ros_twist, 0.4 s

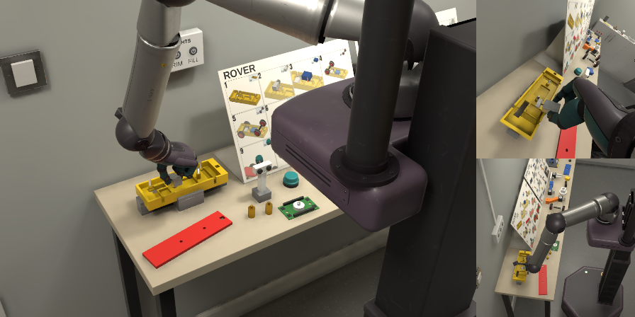R 493 198 107, 21 3 -98, 13 -99 0, 9, tips 15 30 124, 15 63 125, 7 45 62, -10 43 56, -22 42 51. Base. Camera -474 589 884, 71 -41 -57, -51 -86 -1

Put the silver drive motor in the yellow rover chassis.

twist: {linear: {x: 0.042, y: 0.020, z: 0.004}, angular: {x: 0.03, y: -0.41, z: -0.21}}
gripper: {position: 0.000}
thumb: {thumb_x: 0.000, thumb_y: 0.000, thumb_z: 0.000}
index: {index_x: 0.000, index_y: 0.000, index_z: 0.000}
middle: {middle_x: 0.000, middle_y: 0.000, middle_z: 0.000}
ring: {ring_x: 0.000, ring_y: 0.000, ring_z: 0.000}
little: {little_x: 0.000, little_y: 0.000, little_z: 0.000}
cmd_vel: {linear: {x: 0.000, y: 0.000}, angular: {z: 0.000}}
